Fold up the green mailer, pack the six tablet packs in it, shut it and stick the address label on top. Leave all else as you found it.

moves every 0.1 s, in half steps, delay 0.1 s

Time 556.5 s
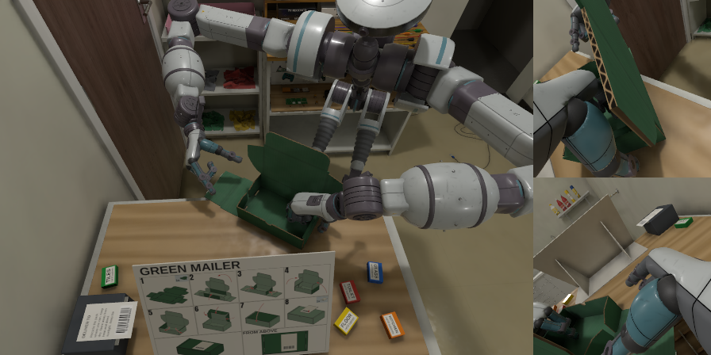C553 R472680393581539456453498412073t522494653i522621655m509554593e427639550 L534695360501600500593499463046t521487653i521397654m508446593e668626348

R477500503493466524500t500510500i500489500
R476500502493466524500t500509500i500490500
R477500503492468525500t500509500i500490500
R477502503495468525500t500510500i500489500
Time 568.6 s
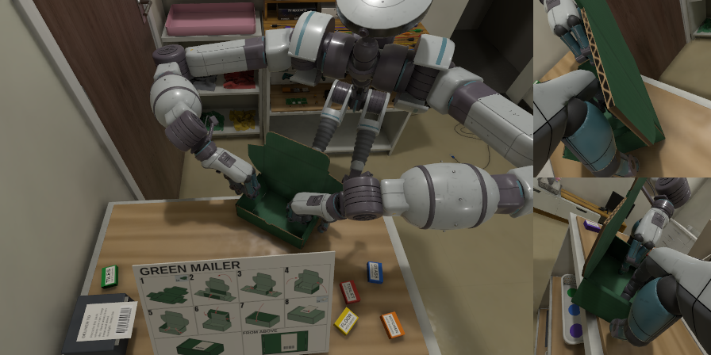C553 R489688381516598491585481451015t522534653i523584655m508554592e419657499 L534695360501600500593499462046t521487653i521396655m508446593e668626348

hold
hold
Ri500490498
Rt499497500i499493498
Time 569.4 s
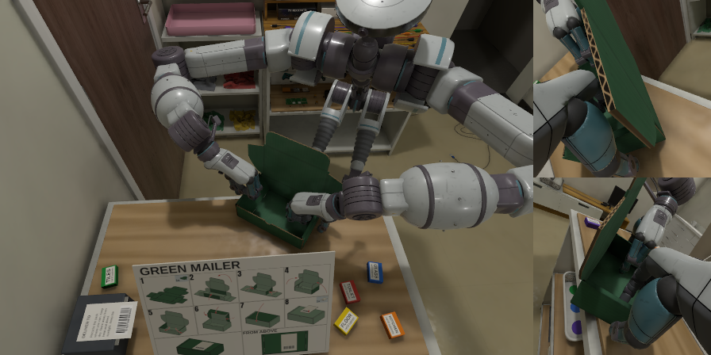C553 R491688380510599494586488450018t521529653i523582653m508554592e419657494 L533695360501600500593499462046t521487653i521397654m508446593e667626348

R518512488510500515500i497501500e503488459
R511518491507500512500i497503500
R505520493i497504501
R500520497t500501500
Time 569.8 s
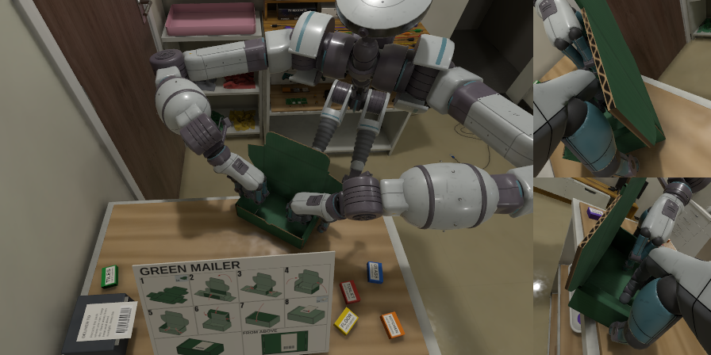C553 R493691378502600499586498450020t521529653i523585654m508554593e420656488 L534695360501600500593499462046t521487653i521397654m508446593e667626348

R497514500499500498500t500503500i499500501
R494506502496500495500t501506499i501496499m500500499
R491502502495500491500t501507499i501495499m500500497
R491500502495500491500i501494499
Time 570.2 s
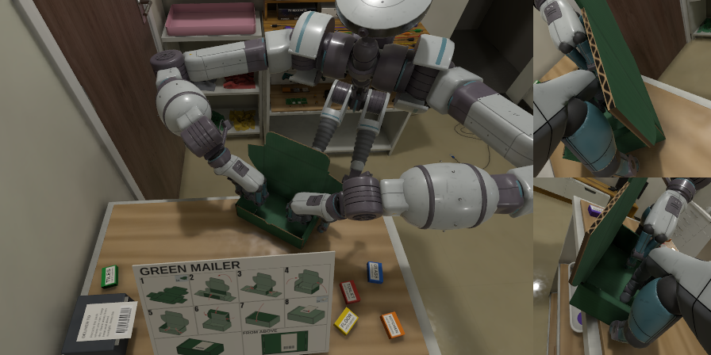C553 R493692379505600497586495450016t522533653i523585654m508554591e420657490 L533695360501600500593499462046t521487653i521397654m508446593e668626348

R491500502495500491500t500506499i500494499m500500497
R491500502495500491500t500505499i500494499
R491500502495500491500t500506499i501493499m500500498
R491500502495500491500t500507499i501493499m500500498
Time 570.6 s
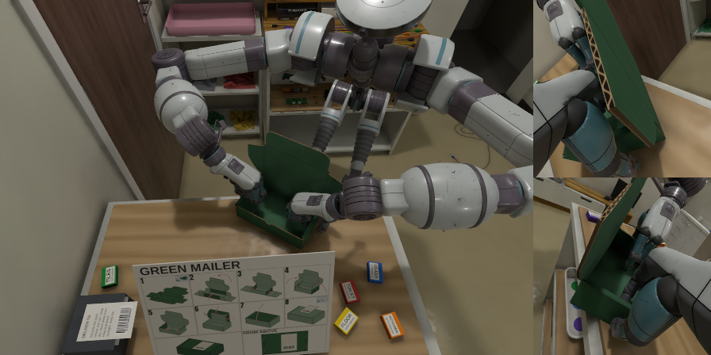C553 R492691379511599494586488450010t522537652i523582654m508554588e419658494 L534695360501600500593499462046t521487653i521397654m508446593e668626348

R491500502495500491500t500506499i501492499
R491502502495500491500t500507498i501491498
R493500501t500508498i501490497m500500499
R494500499499500496500t501508498i502490497 Li499496501
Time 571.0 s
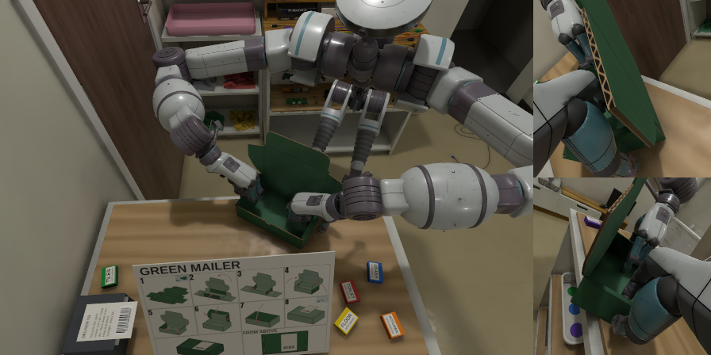C553 R491691380516598490585482451004t522541651i524578654m508554586e419659498 L533695360501600500593499462046t521487653i521397654m508446593e668626348

Rt501508498i502490497m500500498
Rt501509498i502489497
Rt501510498i501488497 Li500496500
Rt501511497i501487496m500500499
Rt501512497i502485496
Rt502513496i503483495m500500499
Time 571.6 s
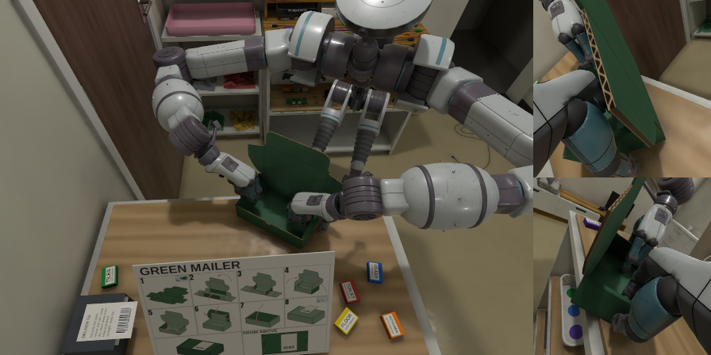C553 R491691380517598491585481451002t522543652i524577654m509554584e419659498 L533695360501600500593499462046t521487653i521397655m508446593e668626348

Rt502514496i503482495
Rt502516495i503481494m500501499
Rt502517494i503480493m500501499
Rt502519494i503479493m500501499
Rt502516495i503482494m500500499
Rt501507498i501492498
Rt500499500i500501500m500500501
Rm500500501
Rt500499500
Rt500499500i500500499
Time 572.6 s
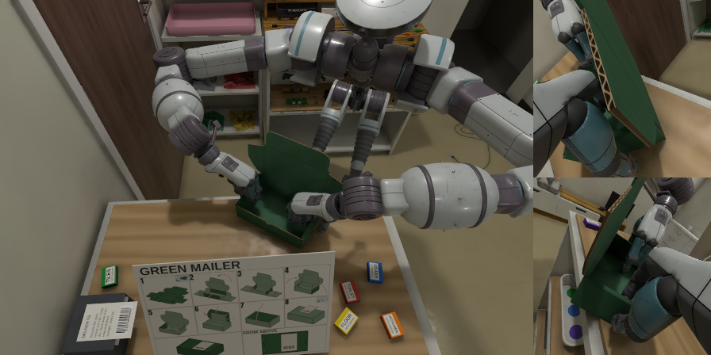C553 R491691380517598490585481451006t522541652i523580655m509555583e419659498 L533695360501600500593499462046t521487653i521397655m508446593e668626348

Rt500498500i500501500
Rt500496500i499502500 Li499495499
hold
Ri500501499
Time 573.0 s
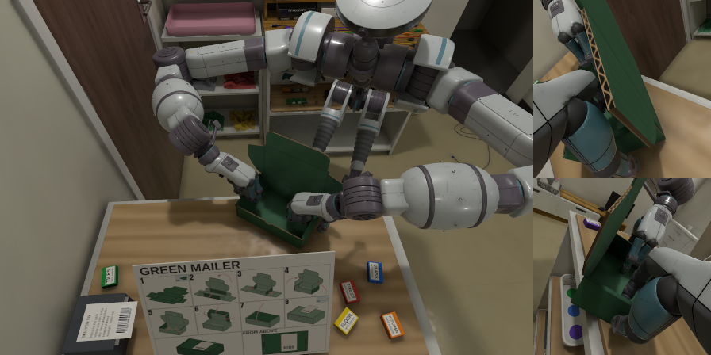C553 R491691380517598490585481451010t522538652i523582655m509555583e419659498 L534695360501600500593499462046t521487653i521397654m508446593e667626348

Rt501500500i500499499 Li500496500
R508500494505500509500t500495500i500503499m500500503 Li500496501
R517496489511500520500t500495501i500503500m500498505
R519498485515500524500t499494501i499504501m500499505
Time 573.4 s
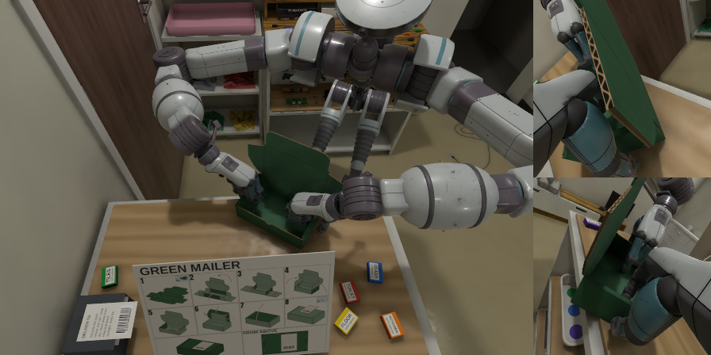C553 R491691379513599492586485451014t522535652i523585654m509555585e419658494 L533695360502600500593498462046t521487653i521397654m508446593e667626348

R513504487516500526500i499503501m500499505e504478442
R506508492514500527500t500498500m500500503
R506508495514500527500t500499500i500501500m500500503
R506510495514500527500m500501503
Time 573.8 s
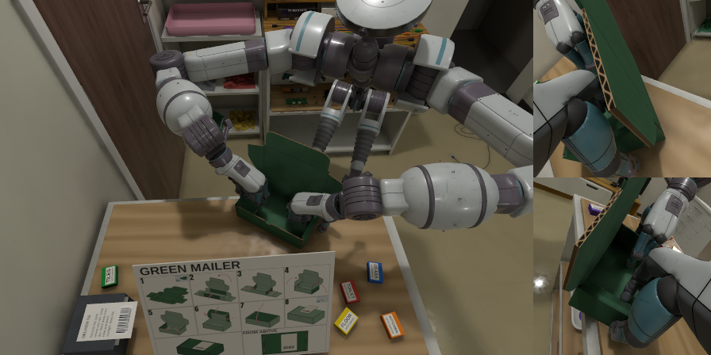C553 R493691378495600502586505450021t521530653i522589655m509553590e420654483 L533695360502600500593498462046t521487653i521397654m508446593e667626348

R503510495516500526500t500501500
R500508497511500520500t500504499i500496499
R496504498t501507499i501493499m500500499
R493500501m500500497
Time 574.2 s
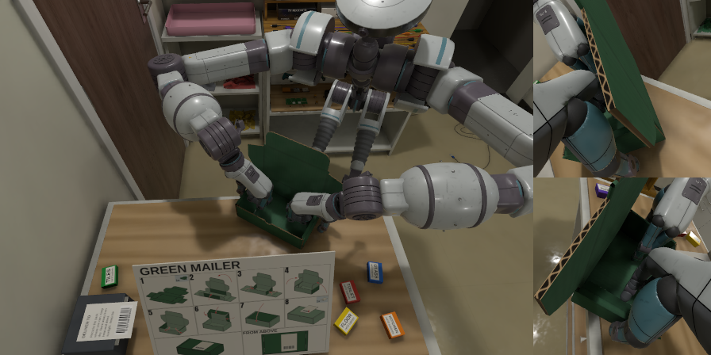C553 R493692378481597511584522451020t521531653i522589654m509554593e422652475 L534695360501600500593499462046t521487653i521396654m508446593e667626348

R491498502t501506499i501494499m500500496
R494498502t500506499i500494499m500500497 Li500496501
R493500501t500506499i501493499m500500497
R491500502t500506499i501493499
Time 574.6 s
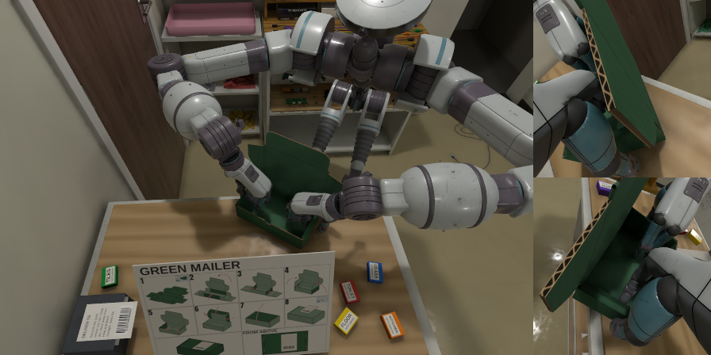C553 R492692379480597511584522451012t522536652i523584654m509554588e422652476 L533695360501600500593499462046t521487653i521397655m508446593e668626348

R491500502t500507499i501493499m500500498
R491498502t500508498i501492498
R493498501t500507498i501490498m500500499
Rt501507498i502488497m500500499
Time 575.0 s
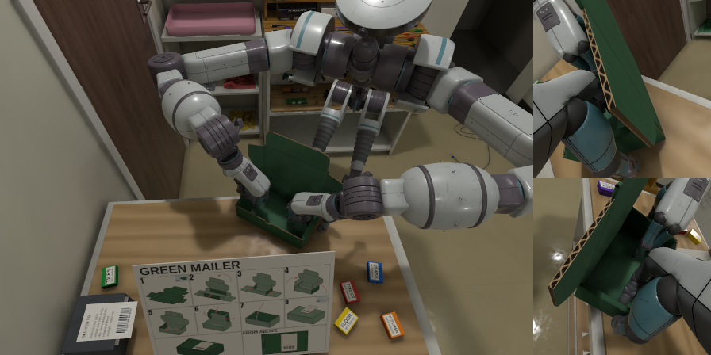C553 R491691379481597511584522451006t522541652i523582654m509554586e421652478 L534695360501600500593499462046t521487653i521397655m508446593e668626348

Rt501507498i502486497 Li500496499
Rt501508498i502485496m500500499
Rt501509498i502484496m500500498
Rt501510498i503483496
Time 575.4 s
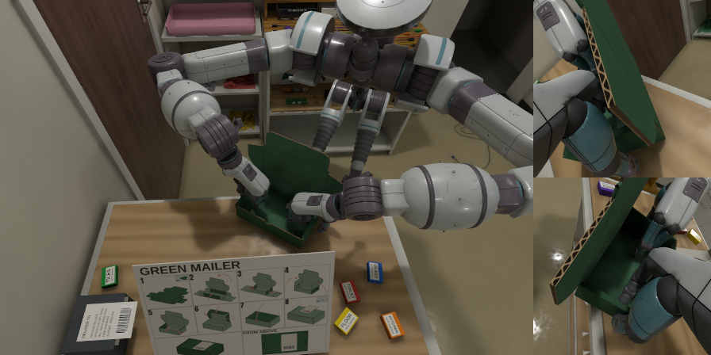C553 R491691379481598511584522451005t522542652i523582654m509554585e421652478 L533695360501600500593499462046t521487653i522396654m508446593e668626348

Rt501511497i503482495
Rt501513496i503480494
Rt501514496i503479494m500501499
Rt501515495 Li499497501
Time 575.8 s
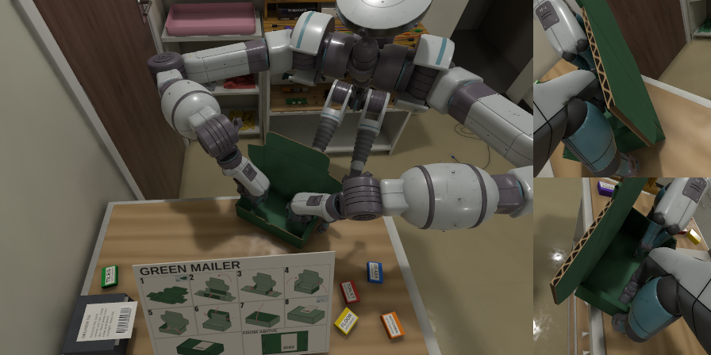C553 R491691379481598511584522451004t522543652i523581654m509554584e421652478 L533695360501600500593499462046t521487653i522396654m508446593e667626348

Rt501516495i503479494m500500499
R497500500t501516494i503480493m500500499
Rt502517494i503480493m500500499
Rt502517494m500500499
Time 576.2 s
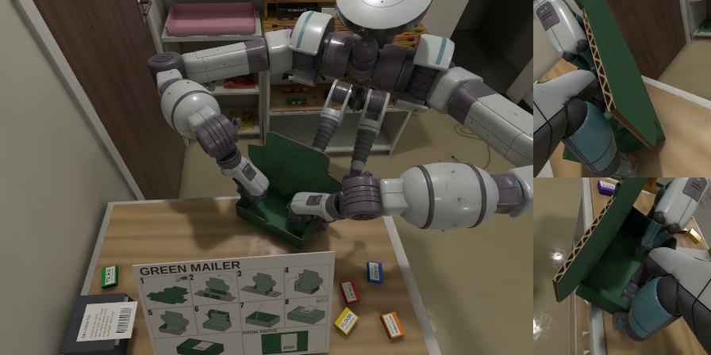C553 R490691380481597511584522451000t522547651i524572653m509555582e421652478 L533695360501600500593499462046t521487653i521397655m508446593e667626348

Rt502518494i503483494m500500499
R500500497502500499500t502520493m500500499
R499500498497500490500t503521492i504481493m500501499
R497500500490500482500t503523492i504479492m500501499 Li500495500
R496500501485500476500t503524490i503479491m500500499
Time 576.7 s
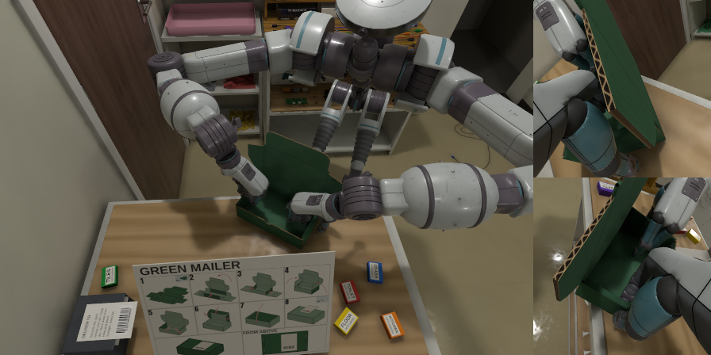C553 R490691380484598509585518450000t523547652i526571653m509556581e421653481 L533695360501600500593499462046t521487653i521397655m508446593e667626348

R496502501486500473500t503525490i503477490m500500499e490510557
R496502501484500471500
R497502500484500471500
R500504503486498473500
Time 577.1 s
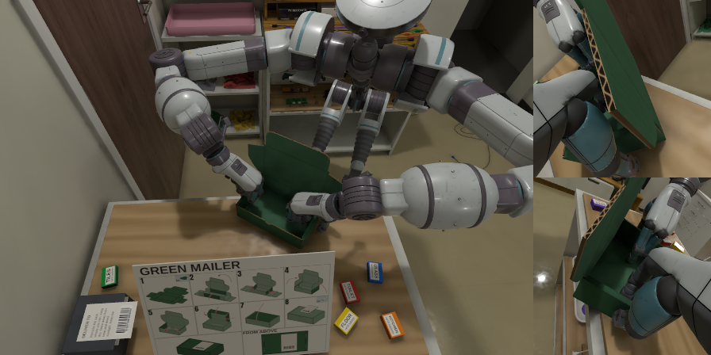C553 R490691379502600499586498449000t524548652i529571654m509556580e419655492 L533695360501600500593499462046t521487653i522397655m508446593e668626348

R500504503486498473500
R501504502489498480500
Li499494500
hold
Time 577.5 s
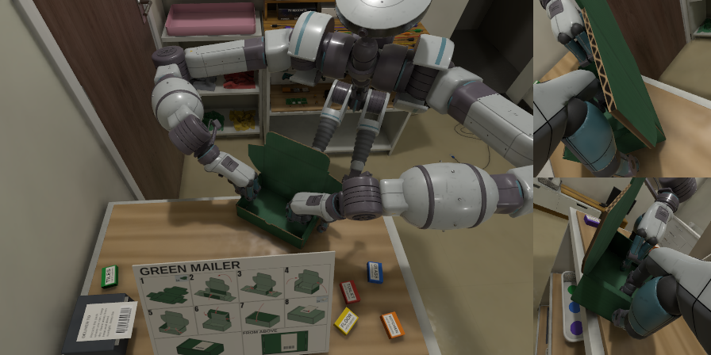C553 R490691380516598490585481450000t524548651i530571654m509556580e419658499 L533695360501600500593499462046t521487653i521397655m508446593e668626348

Rt503523491i499476489m500500499
hold
R503504497
R498506494t506523490i504478490
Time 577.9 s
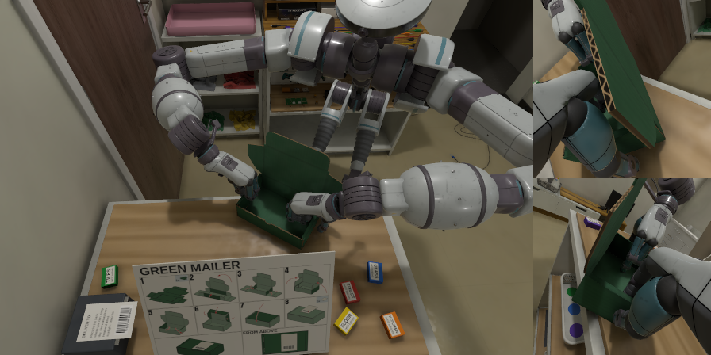C553 R490691380516598490585481451000t521548651i524571653m509556579e419658499 L533695360502600500593498462046t521487653i521397654m508446593e668626348

R498510494
R498516494
R498522494 Li500494501
R499528496
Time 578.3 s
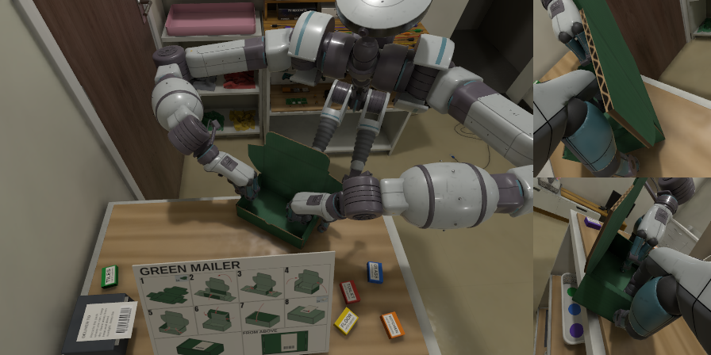C553 R490691380516598490585481451000t522549651i524572653m509556579e419658499 L534695360502600500593498462046t521487653i521397654m508446593e667626348

R499534496t503522491i505476490
R499538493 Li501494500
R501544494
R503550497
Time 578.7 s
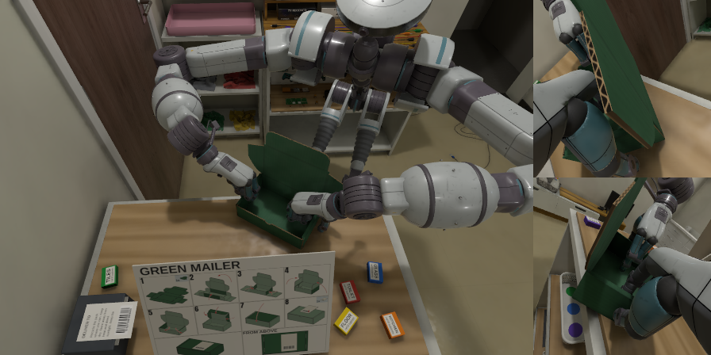C553 R489692380517598489585480451000t525551650i532573654m509556579e419659499 L534695360501600499593498463046t521487653i521397655m508446593e667626348

R504552499
R504552499
hold
Li501496499
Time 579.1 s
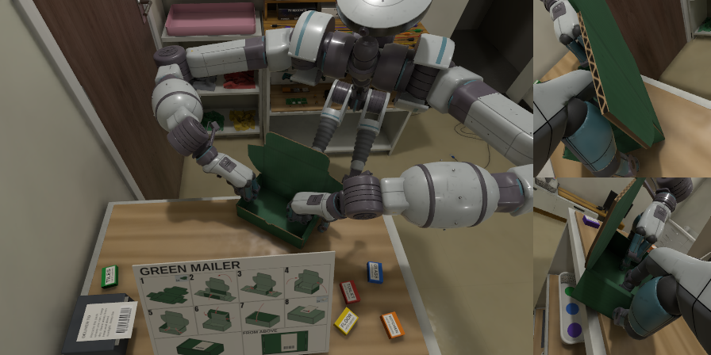C553 R489692380517598489584480450000t525551650i533573654m509556578e419659500 L534695360501600499593498463046t521487653i521396655m508446593e667626348

hold
hold
hold
Li501497501
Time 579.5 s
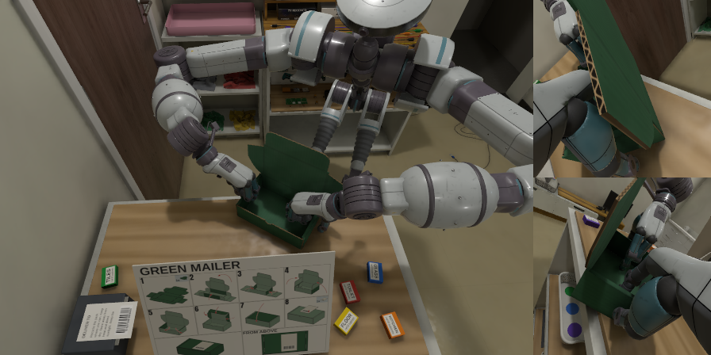C553 R489693380517598489584480450000t525551650i533573654m509556578e419659500 L534695360502600499593498463047t521487653i521395654m508446593e667626348

hold
R504548499 Li501498501
R506542498
R506532498
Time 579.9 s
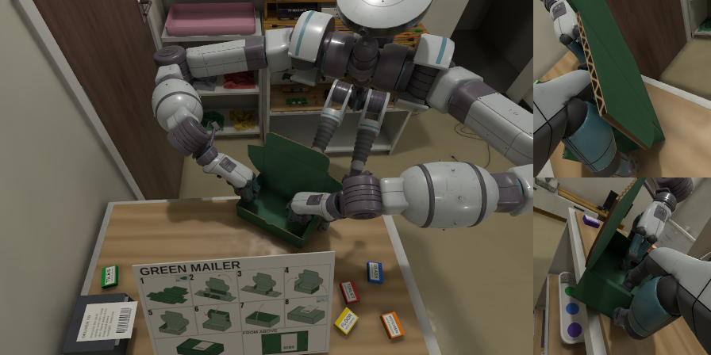C553 R489693380517598489584480450000t525551650i533573654m509556579e419659500 L534695360502600499593498463046t521487653i521396654m508446593e667626348

R507524496
R507516496503498500500t500517494i495476490
R509514498t500508498i497490497
Rt501500500i501500500 Li501497501
